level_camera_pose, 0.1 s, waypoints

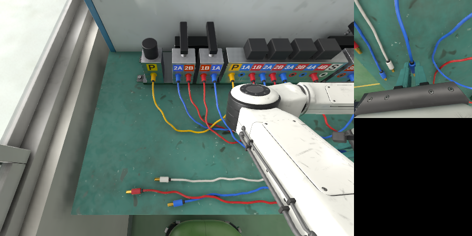R 534 484 84, 21 98 -2, 1 2 100, 15. Base. Head 0 67. Camera 543, 0 92 39, 100 0 0
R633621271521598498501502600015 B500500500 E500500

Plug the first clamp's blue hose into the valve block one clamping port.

R626619277519598501484502599000 E499499
